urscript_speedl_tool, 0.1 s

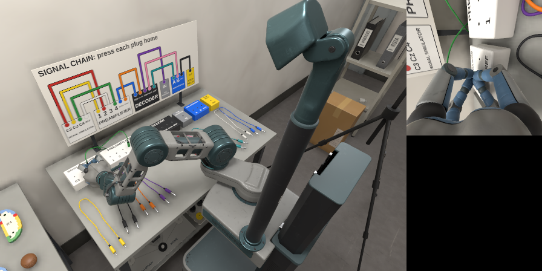R -444 895 696, -64 43 64, -32 61 -73, 3, tips 0 -14 154, 9 0 152, 0 8 152, -13 0 155. Base. Camera 965, 4 70 72, 100 -6 0

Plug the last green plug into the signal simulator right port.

speedl(in_tool([0.000, 0.000, 0.000, 0.00, 0.00, 0.00]), a=5)
rq_move(255)
set_thumb([0.000, -0.100, 0.080])
set_index([0.130, 0.000, 0.130])
set_middle([0.000, 0.140, 0.130])
set_ring([-0.130, 0.000, 0.130])
set_base([0.000, 0.000, 0.00])
